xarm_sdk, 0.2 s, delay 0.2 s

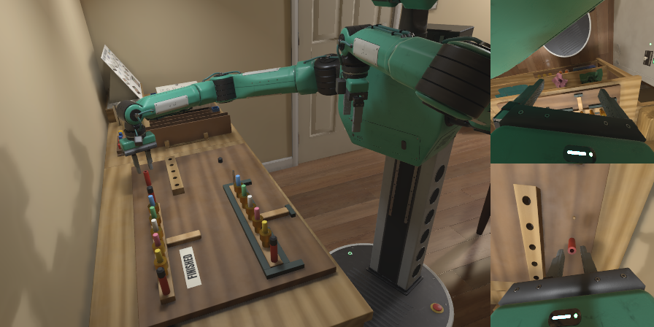R 672 -577 94, 1 0 -100, 99 -10 1, 32. L 247 -37 294, -1 0 -100, 67 74 -1, 110. Base. Camera 1006 483 678, -51 -70 -50, -78 62 -8
right.set_servo_cartesian([672.0, -577.2, 94.2, 179.6, -0.3, 84.1])
right.set_gripper_position(248)
left.set_servo_cartesian([247.1, -37.4, 293.8, -179.6, -0.3, 138.1])
left.set_gripper_position(850)
base.move(0.0, 0.0, 0.0)

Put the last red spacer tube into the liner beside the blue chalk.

right.set_servo_cartesian([672.4, -576.6, 70.8, 179.7, -0.1, 87.8])
left.set_servo_cartesian([247.4, -37.7, 293.7, -179.5, -0.3, 138.1])
base.move(0.0, -0.1, 0.0)
